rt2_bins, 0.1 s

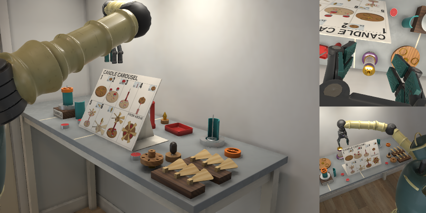R 880 118 1168, 0 -1 -100, 43 90 -1, 75. Camera -296 -882 1317, 82 52 -24, 53 -85 0

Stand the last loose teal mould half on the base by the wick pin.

0 121 144 126 128 128 102 84
